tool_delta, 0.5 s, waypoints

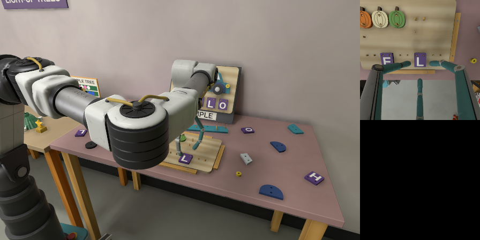R 11 469 660, -1 100 0, 63 1 -78, 60, tips 0 -36 200, 31 18 199, -31 18 199. Base. Camera 546, -1 47 88, 100 1 0

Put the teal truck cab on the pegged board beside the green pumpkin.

R499498499500500500500t500500500i500500500m500500500 B498483505
